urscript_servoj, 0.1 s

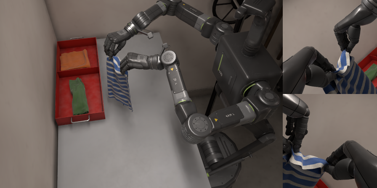R joints 98 59 -81 105 63 -35 37, 589 -183 342, 52 30 -80, 72 34 60, 0, tips 14 43 124, 23 54 127, 5 42 123, -12 47 122, -28 49 109. L joints 96 15 -77 104 28 -73 72, 540 -94 343, 56 -22 -80, -74 29 -60, 0, tips 16 -38 125, 22 -50 126, 4 -47 126, -12 -47 122, -28 -49 109. Torso joints 310. Base. Camera 647 752 1234, -13 -60 -79, -98 21 0
servoj([1.7091, 1.0222, -1.4087, 1.8334, 1.0948, -0.6150, 0.6517]) # right
rq_move(255) # right
set_thumb([0.014, 0.043, 0.124]) # right
set_index([0.023, 0.054, 0.127]) # right
set_middle([0.005, 0.042, 0.123]) # right
set_ring([-0.012, 0.047, 0.122]) # right
set_little([-0.028, 0.049, 0.109]) # right
servoj([1.6728, 0.2680, -1.3470, 1.8171, 0.4971, -1.2778, 1.2480]) # left
rq_move(255) # left
set_thumb([0.016, -0.038, 0.125]) # left
set_index([0.022, -0.050, 0.126]) # left
set_middle([0.004, -0.047, 0.126]) # left
set_ring([-0.012, -0.047, 0.122]) # left
set_little([-0.028, -0.049, 0.109]) # left
set_torso([0.310])
set_base([0.000, 0.000, 0.0000])

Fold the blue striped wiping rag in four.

servoj([1.7373, 0.9947, -1.4083, 1.8016, 1.0496, -0.6424, 0.7030]) # right
rq_move(254) # right
set_thumb([0.021, 0.082, 0.100]) # right
set_index([0.018, 0.025, 0.113]) # right
set_middle([0.005, 0.035, 0.118]) # right
servoj([1.6874, 0.2778, -1.3275, 1.7557, 0.5347, -1.1846, 1.1795]) # left
rq_move(254) # left
set_thumb([0.021, -0.080, 0.100]) # left
set_index([0.018, -0.025, 0.113]) # left
set_middle([0.005, -0.035, 0.119]) # left
set_base([0.000, 0.000, 0.0003])
